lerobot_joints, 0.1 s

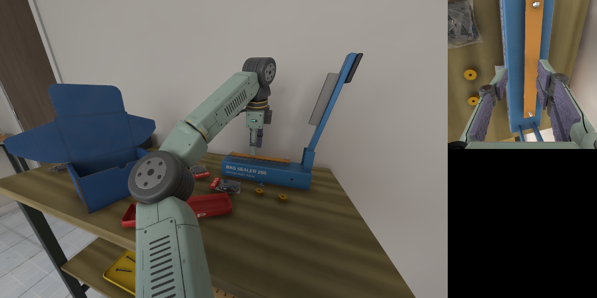R joints -39 119 61 69 78 113 -119, 773 -15 1207, 26 -3 -97, 95 -17 26, 41. Torso joints 616. Base. Camera 248 15 1386, 93 15 -34, 16 -99 0
{"j1.pos": -39.4, "j2.pos": 119.5, "j3.pos": 60.8, "j4.pos": 68.9, "j5.pos": 77.9, "j6.pos": 112.6, "j7.pos": -119.3, "grip.pos": 34, "t1.pos": 615.9, "forward.pos": 0.0, "left.pos": 0.0, "turn_left.pos": 0.0}

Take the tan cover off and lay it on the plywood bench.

{"j1.pos": -32.9, "j2.pos": 121.8, "j3.pos": 70.6, "j4.pos": 52.5, "j5.pos": 76.7, "j6.pos": 115.5, "j7.pos": -108.3, "grip.pos": 34, "t1.pos": 615.3, "forward.pos": -0.1, "left.pos": 0.1, "turn_left.pos": 0.0}
